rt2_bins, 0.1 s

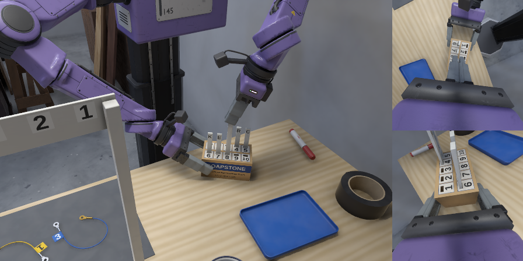R 455 -126 35, 56 66 -50, 77 -64 0, 82. L 496 -93 181, -22 -26 -94, -77 64 0, 4. Camera 946 -494 588, -67 44 -60, 54 84 2

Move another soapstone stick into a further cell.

0 128 128 128 128 128 128 47 128 128 120 128 128 128 255
